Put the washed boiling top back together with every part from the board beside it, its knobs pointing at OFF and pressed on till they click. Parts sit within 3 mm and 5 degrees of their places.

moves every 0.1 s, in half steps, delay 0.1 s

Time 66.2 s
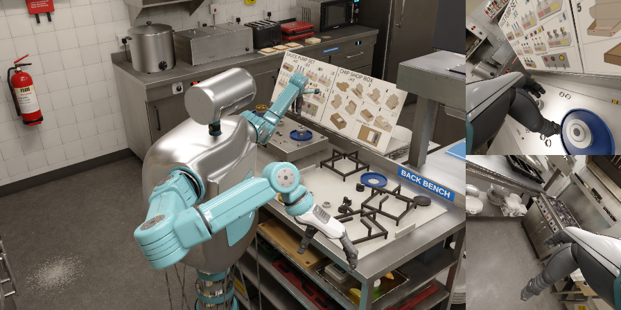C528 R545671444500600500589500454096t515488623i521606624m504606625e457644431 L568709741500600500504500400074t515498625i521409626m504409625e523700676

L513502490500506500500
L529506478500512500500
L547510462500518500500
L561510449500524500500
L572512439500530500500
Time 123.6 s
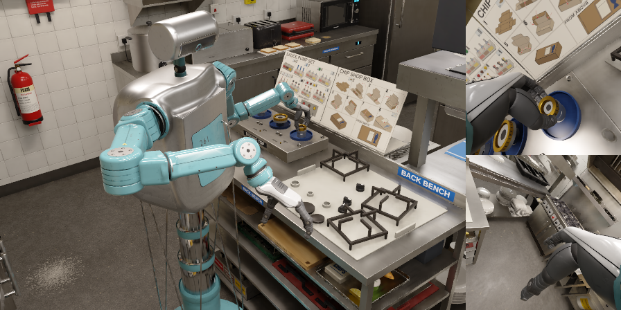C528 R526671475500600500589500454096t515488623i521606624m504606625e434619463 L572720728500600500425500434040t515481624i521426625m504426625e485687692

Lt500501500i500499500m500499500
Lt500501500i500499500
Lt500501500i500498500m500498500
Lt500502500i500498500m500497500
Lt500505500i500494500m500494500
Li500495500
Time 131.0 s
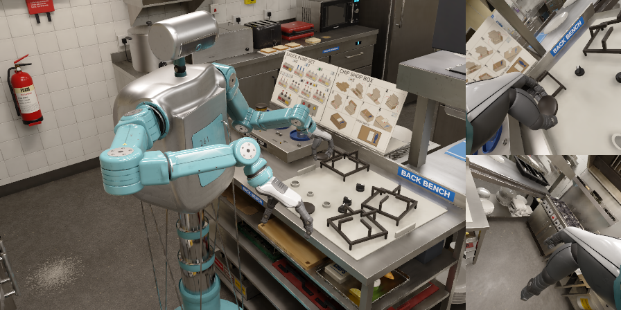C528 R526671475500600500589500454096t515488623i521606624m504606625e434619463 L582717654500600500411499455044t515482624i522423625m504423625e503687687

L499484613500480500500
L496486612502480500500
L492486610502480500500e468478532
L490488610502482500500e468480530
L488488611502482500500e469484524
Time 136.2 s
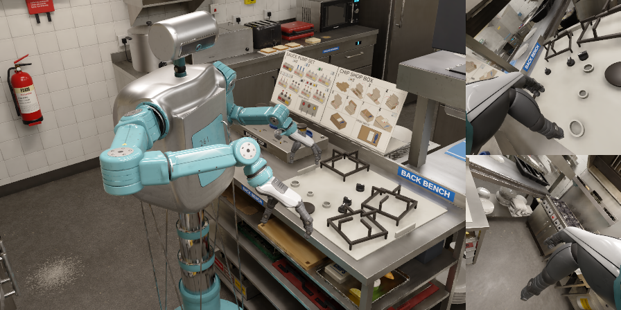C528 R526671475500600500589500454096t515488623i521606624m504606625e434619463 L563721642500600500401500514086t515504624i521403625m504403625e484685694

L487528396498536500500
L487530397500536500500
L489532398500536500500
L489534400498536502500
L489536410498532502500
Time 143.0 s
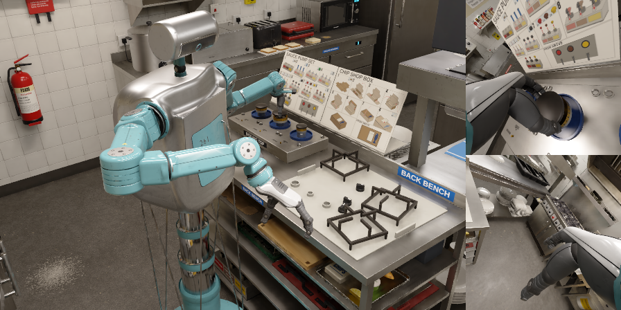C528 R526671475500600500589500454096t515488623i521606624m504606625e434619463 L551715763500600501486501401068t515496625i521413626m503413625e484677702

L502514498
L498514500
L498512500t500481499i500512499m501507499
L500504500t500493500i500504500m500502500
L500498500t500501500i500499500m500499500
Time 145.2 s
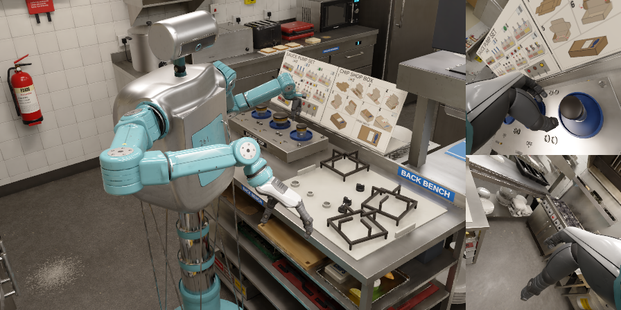C528 R526671475500600500589500454096t515488623i521606624m504606625e434619463 L567708731500600500457500410049t515486624i521422626m504422626e486680699

L552498398500528500500t500494499i500505499m500503499e531504494
L554500398500528500500t500498500i500501500m500501500e535502492
L554502398498528500500t500494500i500503500m500502500e539502491
L552504398498530500500t500501500i500498500m500499500
L551506400498530500500t500501500
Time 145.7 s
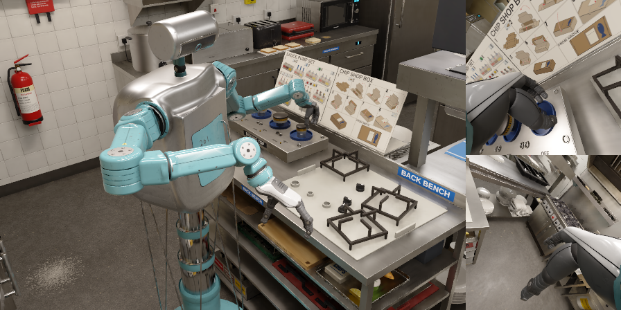C528 R526671475500600500589500454096t515488623i521606624m504606625e434619463 L581708704500600501436500424041t515481624i521426625m504425625e494681697

L551506400498528500500i500498500
L552508398498528500500
L552512398498528500500
L551514400498528500500
L551516400498528498500
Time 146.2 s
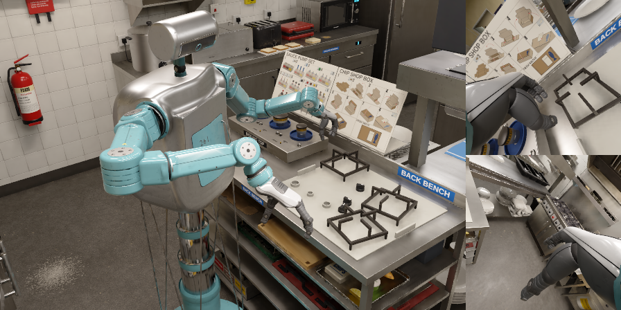C528 R526671475500600500589500454096t515488623i521606624m504606625e434619463 L594711677499600500418500443044t515482624i521424625m504424625e508682692

L551520400500528498500
L551522400500528500500
L551526402498528500500
L549534403498526500500
L546542407498526500500
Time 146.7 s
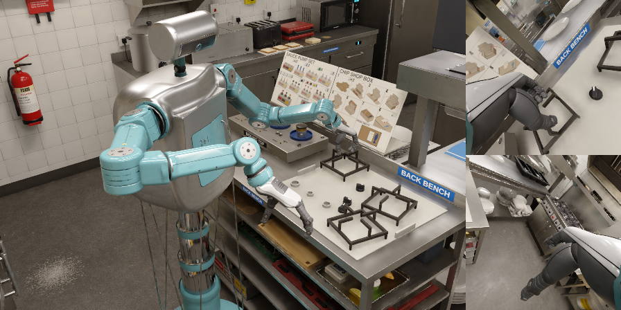C528 R526671475500600500589500454096t515488623i521606624m504606625e434619463 L608717651499600500406500465044t515482624i521424625m504424625e521683679

L544550411498526500500
L538560424498522498500
L530566443500516498500
L517562466
L506548485498504500500
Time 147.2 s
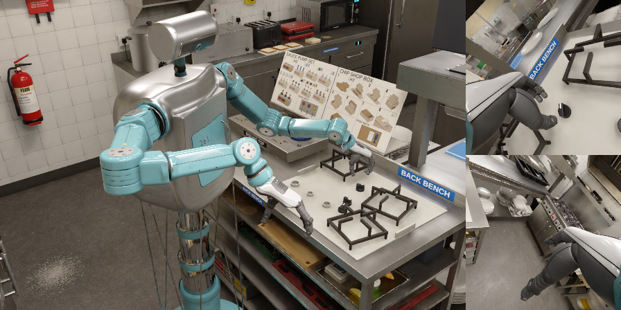C528 R526671475500600500589500454096t515488623i521606624m504606625e434619463 L618731631499600501401499484044t515482624i521424625m504424625e530685664

L501526496
hold
hold
hold
L500514500
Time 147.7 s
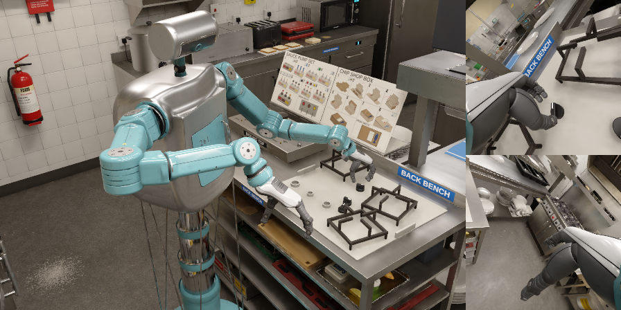C528 R526671475500600500589500454096t515488623i521606624m504606625e434619463 L618736630500600500401500485044t515482624i521424625m504424625e529686661

L500530500502500498500
L500540498
L500538498t500497500i500503500m500503500
L500530500t500492500i500508500m500508500
L500522500t500488500i500512500m500512500
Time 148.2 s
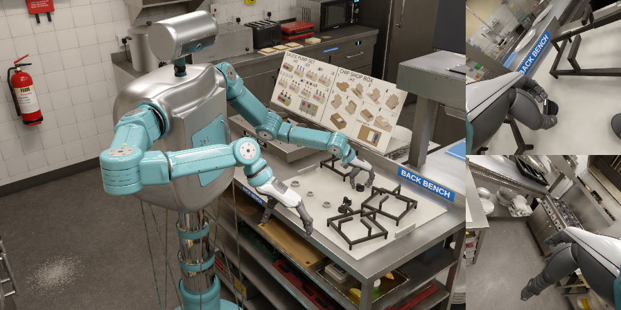C528 R526671475500600500589500454096t515488623i521606624m504606625e434619463 L618744630500600501401500485041t515481624i521425625m504425625e529687659

L500512500t500492500i500508500m500508500
Lt501496499i500501499m500500499
Lt502490497i500503498m500499499
Lt502486496i499507498m500501499
hold
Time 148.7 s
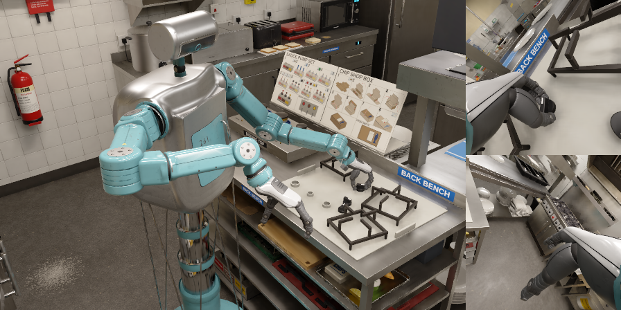C528 R526671475500600500589500454096t515488623i521606624m504606625e434619463 L618746630500600500401500485027t515474624i521432625m504432625e529687658

Lt501487497i499508498m500504499
Li500508498
L500494502e503496510
L499474504
L499446510500498500500
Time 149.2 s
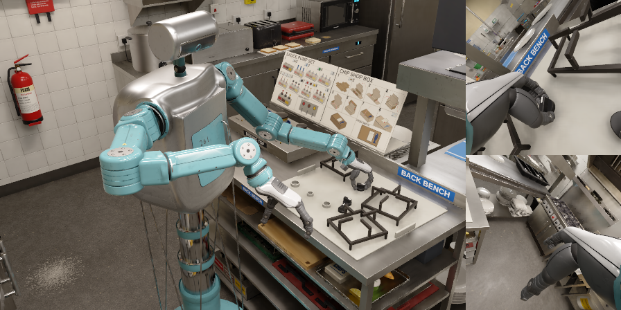C528 R526671475500600500589500454096t515488623i521606624m504606625e434619463 L618745630500600501401500485026t515473624i521432625m504433624e529687659

L495426520
L493414539500496500500
L488414559500492500500
L484422575500490502500
L481432586500488502500
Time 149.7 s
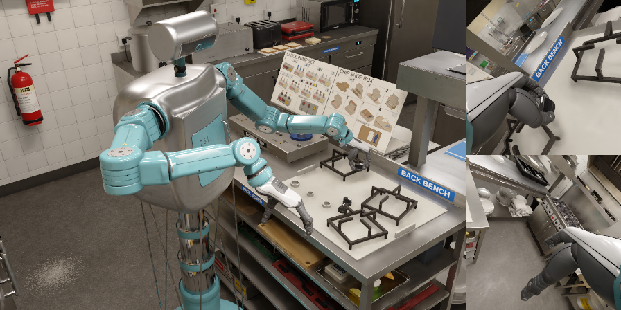C528 R526671475500600500589500454096t515488623i521606624m504606625e434619463 L616725640501600500402501480026t515473624i521432625m504433624e528684669

L478442594500488500500
L473450599500488500500
L469458601500486500500
L467466603500486502500
L463472602500486502500
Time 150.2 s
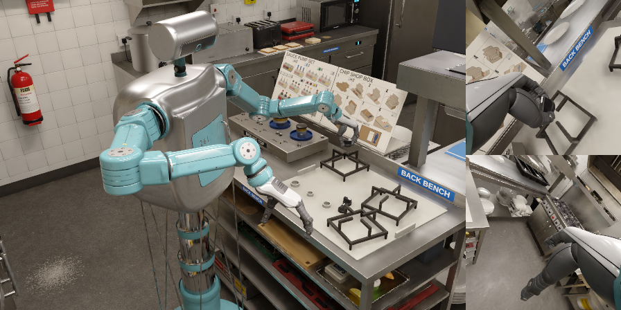C528 R526671475500600500589500454096t515488623i521606624m504606625e434619463 L608710668501600500405501468026t515473624i521432625m504433624e519677690

L460476604500486500500
L456480603502484500500
L452484603502484500500
L449488600500484500500
L447492600500484502500t503488497
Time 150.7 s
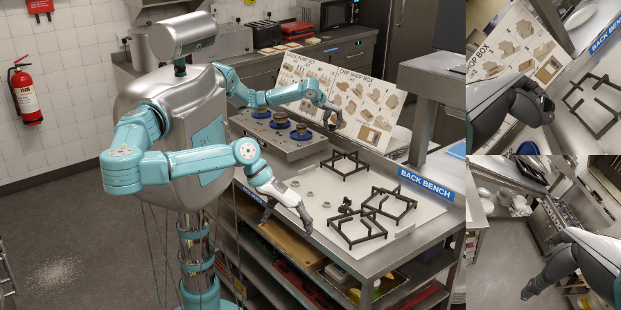C528 R526671475500600500589500454096t515488623i521606624m504606625e434619463 L598705693501600500410501456026t515473624i521432625m504433624e508675699

L443494597502484502500
L441496597502484500500
L437498595502484500500e442500511
L434500592502484500500e442498509
L430502590500486500500
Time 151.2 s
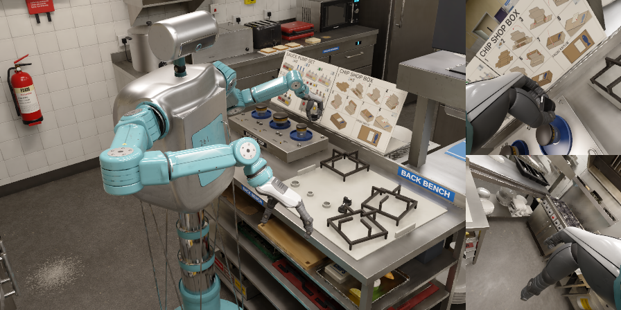C528 R526671475500600500589500454096t515488623i521606624m504606625e434619463 L582704718501600500417501444026t516473624i522432625m504433624e493675703

L428504587500484500500
L424506585502484502500
L423508581502484502500t500488497
L421510579500484500500
L418512576500484500500
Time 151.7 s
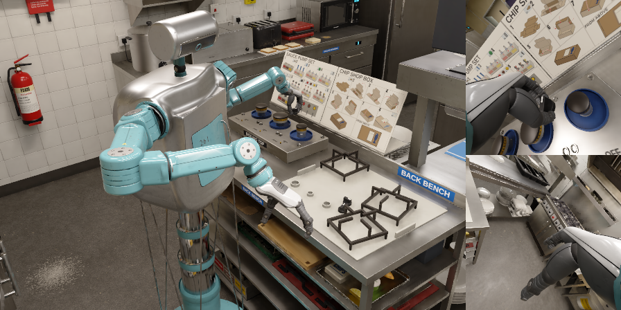C528 R526671475500600500589500454096t515488623i521606624m504606625e434619463 L562705741500600500426500433026t516473624i522432625m504433624e479676703

L416514574500486500500
L414516572502486500500
L412516569502484500500e454492496
L409518567500484500500
L407522563500486500500
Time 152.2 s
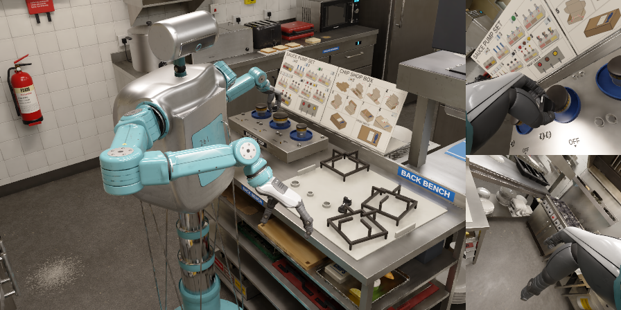C528 R526671475500600500589500454096t515488623i521606624m504606625e434619463 L540709760500600500436501423026t515473624i522432625m504433624e466675701

L407524561500486500500
L406526556502486502500
L404530554502486502500
L409532551500486500500
L418536544500488500500
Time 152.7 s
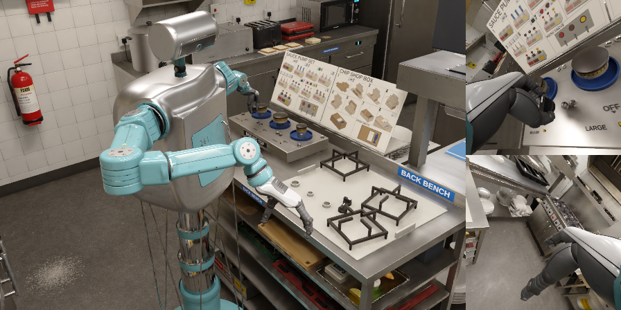C528 R526671475500600500589500454096t515488623i521606624m504606625e434619463 L514716775500600500446500416026t515473624i522432625m504433624e457674699

L437538532502492500500
L457536521502494500500
L479526509
L492512503
hold
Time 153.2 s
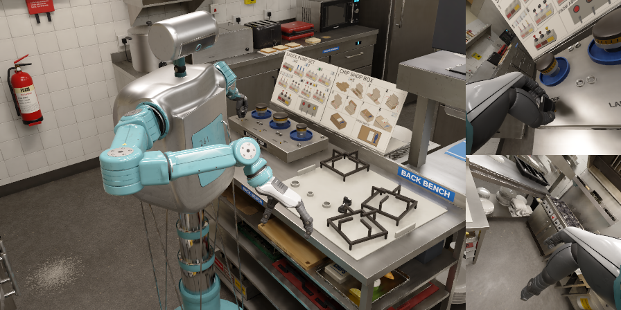C528 R526671475500600500589500454096t515488623i521606624m504606625e434619463 L502724782500600501451501413026t515473624i522432625m504433624e455674698

hold
hold
L502504500500494498500
L502510498499490496500
L502516498
L500520500
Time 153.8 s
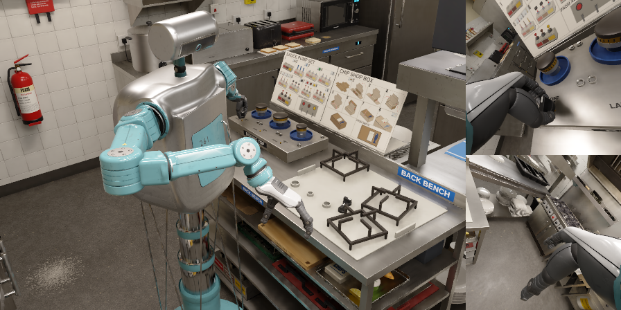C528 R526671475500600500589500454096t515488623i521606624m504606625e434619463 L502725782501600501454501411026t515473624i522432625m504433624e455675697

L500520500m501504498
L500516500
L500512500
L500508500t501491498i499506498m500503499
Lt500497500i500502500m500501500
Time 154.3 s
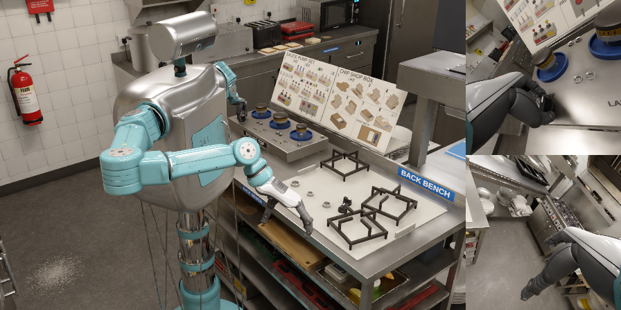C528 R526671475500600500589500454096t515488623i521606624m504606625e434619463 L502730781502600500455501411026t515473624i522432625m505433624e457676696

L500500500t500501500i500499500m500499500
Lt500501500i500499500m500499500
Lt500502500i500498500m500498500
Lt500502500i500498500m500498500
Lt500504500i500496500m500496500
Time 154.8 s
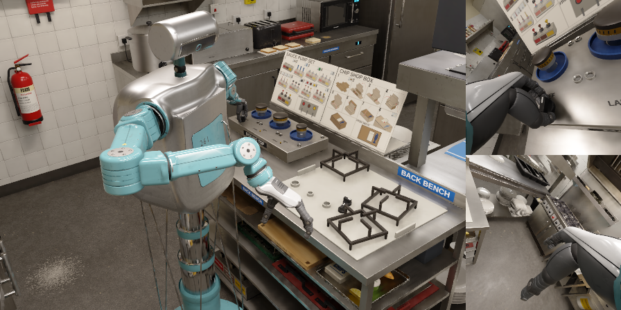C528 R526671475500600500589500454096t515488623i521606624m504606625e434619463 L502730781502600500455501411030t515476624i521430625m504432624e457676696

Lt500504500i500497500
Lm500498500
L500498500t501503500
L500484500
L500466500500498502500t500501500m500499500
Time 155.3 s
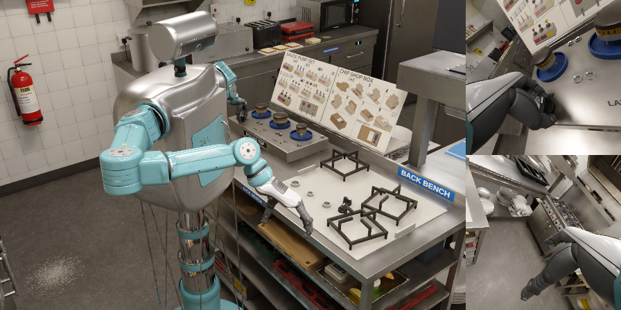C528 R526671475500600500589500454096t515488623i521606624m504606625e434619463 L502730781502600500455501411038t515480624i522427625m504428624e457676696

L503460504i500499500m500498500
L506466513500500502500
L513480526m500498501
L518492535500500502500t500500501
L514500530
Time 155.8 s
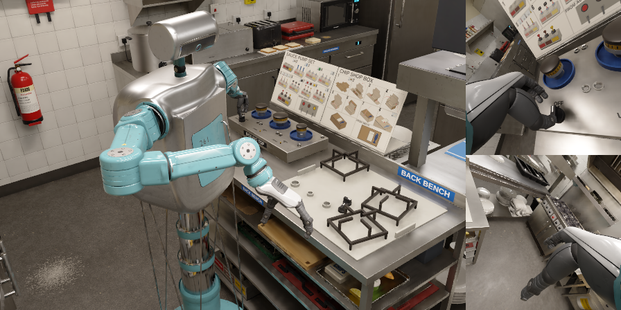C528 R526671475500600500589500454096t515488623i521606624m504606625e434619463 L504722785501600500455500410040t515481624i522426625m504425625e457673700

L508506517
L501514506
L500520500
L500524500
L498532500
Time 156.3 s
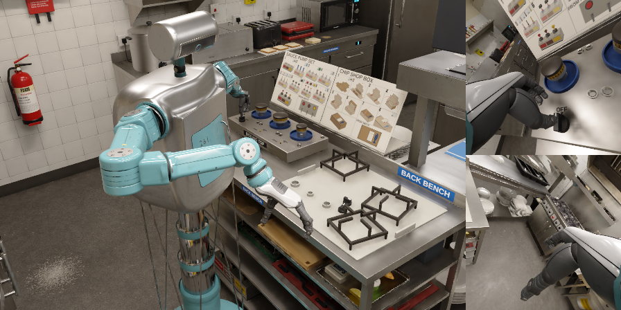C528 R526671475500600500589500454096t515488623i521606624m504606625e434619463 L506723788500600500455500410041t515481625i522426625m504425625e462671703

L498534500
Lt501499500
hold
Lt502498500
L494532499
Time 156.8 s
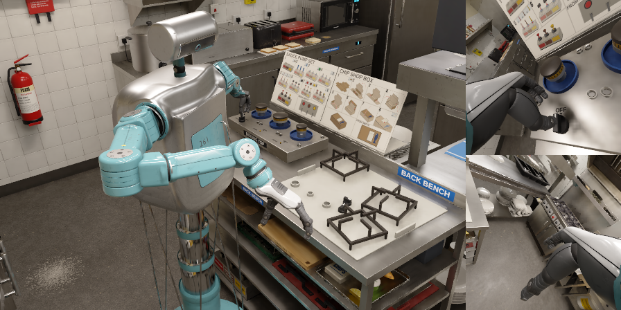C528 R525672474500600500589500454096t515488623i521606624m504606625e434619463 L506724788500600499455499411042t514483624i522426625m504425625e464670704

L494524499t503497500
L496508499t503497501
L503484494502502498500t503499501i500498500m500499500
L517456478502506498500t502500501
L534440458502510500500t500502500
L551448434502516500500t499502500
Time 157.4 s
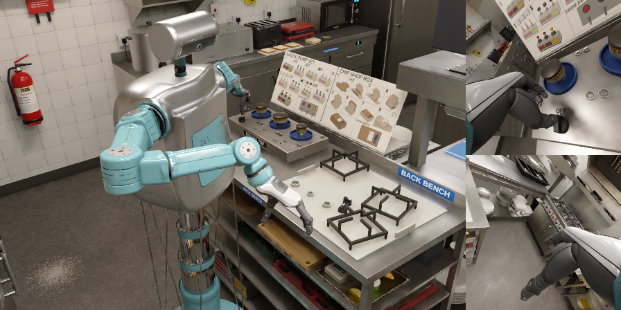C528 R526671475500600500589500454096t515488623i521606624m504606625e434619463 L507720787500600499453499411042t517481625i522424625m504424625e461670703

L565466422500520500500
L570480414498522500500
L572486413498522500500
L568490410498524498500
L568494408498524498500
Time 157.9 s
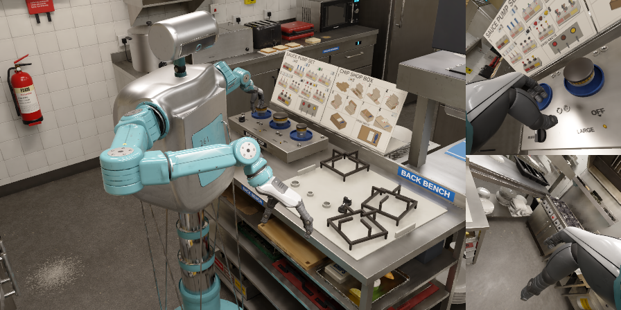C528 R526671475500600500589500454096t515488623i521606624m504606625e434619463 L523711767499600500439499421044t516483625i522424625m504424625e456673699

L566498408500524500500
L566500408500524500500
L565500406498524500500
L563502405498522500500
L561504405498522500500
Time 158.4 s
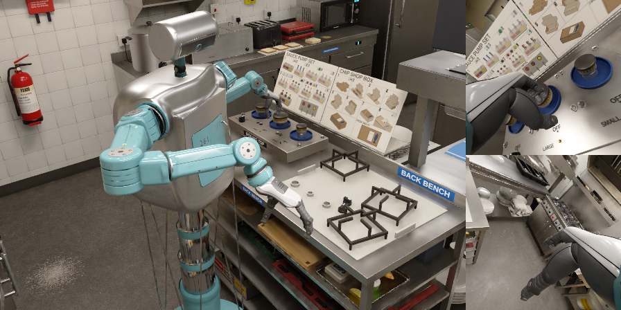C528 R526671475500600500589500454096t515488623i521606624m504606625e434619463 L541710742500600500423500436044t516483625i522424625m504424625e459677696

L559504405498524500500
L559506403500524500500
L557506403500524500500
L555508402498524500500
L555510402498524500500
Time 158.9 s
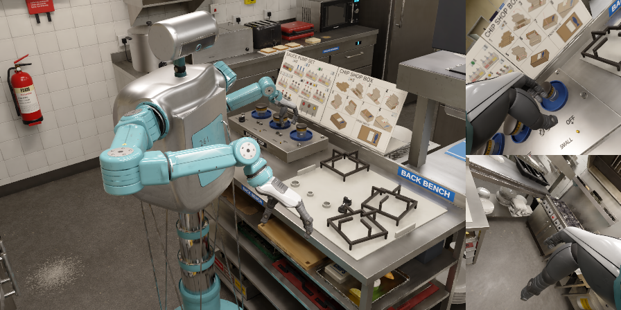C528 R526671475500600500589500454096t515488623i521606624m504606625e434619463 L557711716499600501412500453044t516483625i522424625m504424625e466681695

L553510400498524500500
L551510400500522500500
L549512400500522500500
L547514399498524500500
L546514397498524500500
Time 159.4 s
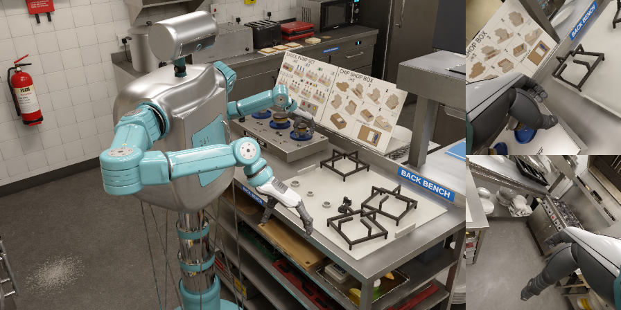C528 R526671475500600500589500454096t515488623i521606624m504606625e434619463 L570714690499600501404499473044t516483625i522424625m504424625e478685694

L546514397500522500500
L544516397500522500500
L542516396498524500500
L540518396498524500500
L540518396498522500500
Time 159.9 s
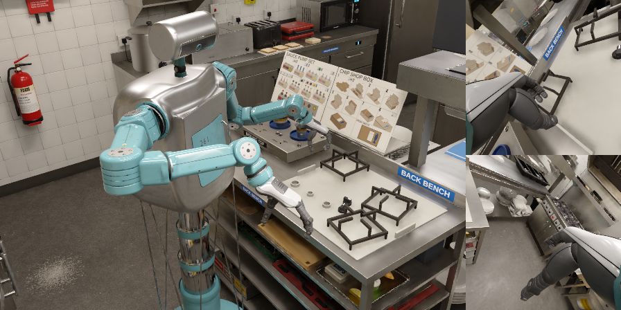C528 R526671475500600500589500454096t515488623i521606624m504606625e434619463 L582718663499600500400499494044t516483625i522424625m504424625e494689689

L538520396498522500500
L536522396498524498500
L534524395498524498500
L532526395500522500500
L532528395500522500500
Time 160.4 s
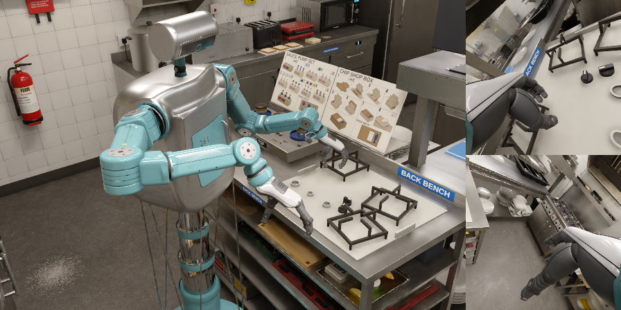C528 R526671475500600500589500454096t515488623i521606624m504606625e434619463 L592724635499600500401499515044t516483625i522424625m504424625e509692677

L529532399498522500500
L524536408498518500500
L518536424498514500500
L513534449498510498500
L506528472500506498500
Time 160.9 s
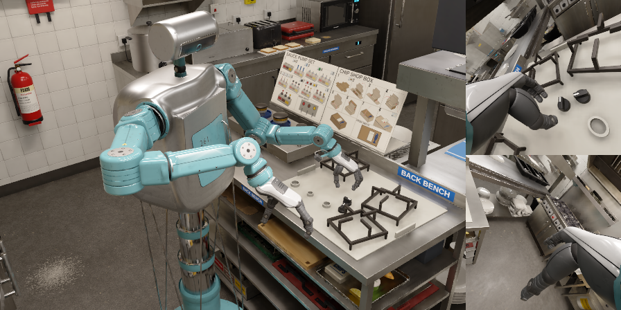C528 R526671475500600500589500454096t515488623i521606624m504606625e434619463 L599732610499600500405499532044t516483625i522424625m504424625e519693661

L501516490
hold
hold
L498516500498500500500
L498530500
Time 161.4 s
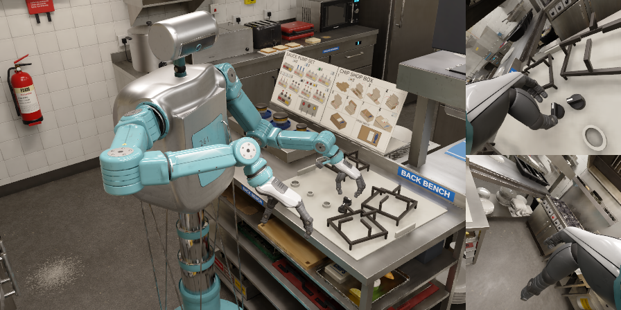C528 R526671475500600500589500454096t515488623i521606624m504606625e434619463 L600736606499600501406499535044t516483625i522424625m504424625e520694658

L498538500
L500538500t499496500i499502500m500503500
L500532500t499491500i499508500m500509500
L500522500t500487500i500511500m500512500
Lt500490500i500511500m500507500
